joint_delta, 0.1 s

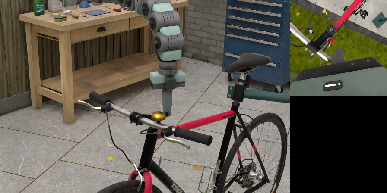R joints -34 31 27 -2 -3 -29 13, 743 -70 1088, 0 0 -100, 56 83 0, 0. Torso joints 466. Base. Camera 1726 -1243 1736, -63 68 -36, 73 68 1

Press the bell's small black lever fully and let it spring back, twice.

R491501507500496501496501 B500500500
